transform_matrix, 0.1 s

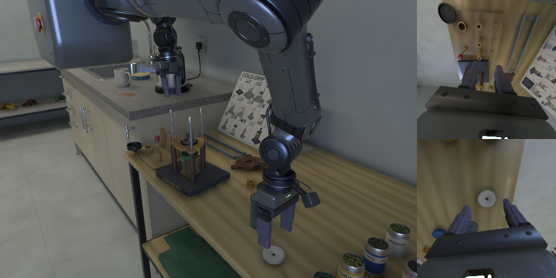R 252 -456 835, 0 -1 -100, -98 -18 0, 72. L 351 220 1007, -1 -17 -99, 100 -9 0, 38. Base. Camera -192 -880 1312, 50 78 -38, 84 -55 -2
right matrix: 0.176 -0.984 -0.002 0.252 -0.984 -0.176 -0.008 -0.456 0.007 0.003 -1.000 0.835; gripper: 0.072
left matrix: 0.087 0.996 -0.012 0.351 0.982 -0.088 -0.169 0.220 -0.169 0.003 -0.986 1.007; gripper: 0.038
base: 0.000 0.000 0.000

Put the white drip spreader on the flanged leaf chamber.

right matrix: 0.176 -0.984 0.001 0.251 -0.984 -0.176 -0.008 -0.456 0.008 0.000 -1.000 0.830
left matrix: 0.087 0.996 -0.012 0.352 0.982 -0.088 -0.169 0.220 -0.169 0.003 -0.986 1.007
